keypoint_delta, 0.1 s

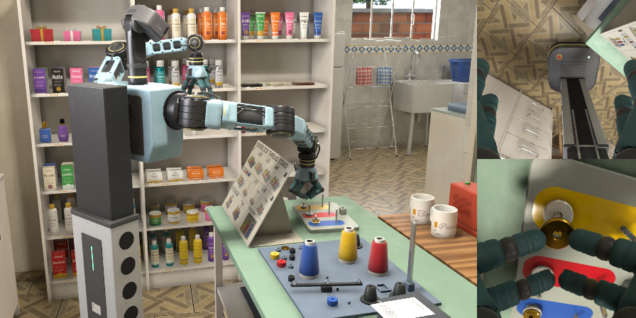R 252 617 1845, 0 100 0, 93 0 37, 15, tips 19 -15 109, 19 16 109, -19 9 106, -19 -9 106. L -169 254 2067, 0 100 0, 77 0 -64, 112, tips 19 66 131, 19 -66 131, -19 -66 131, -19 66 131. Base. Camera 672, 0 24 97, 100 1 0

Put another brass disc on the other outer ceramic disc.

R501506500513500505486500494t500504497i500493496m500500500r500500500 L500500500 B500500500
